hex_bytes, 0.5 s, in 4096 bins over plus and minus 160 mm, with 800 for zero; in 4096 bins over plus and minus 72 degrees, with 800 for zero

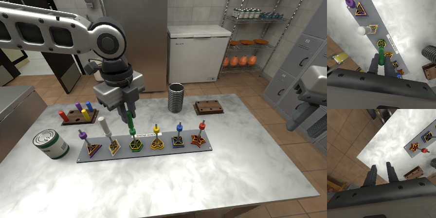R 300 221 179, 0 100 0, -90 0 44, 28. L -103 279 269, 0 100 0, 63 0 77, 16. Base. Head 3 43. Camera 452, 0 68 73, 100 0 0

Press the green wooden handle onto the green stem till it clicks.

800800800800800800BEA8028008D8800800800FFB800800800800800
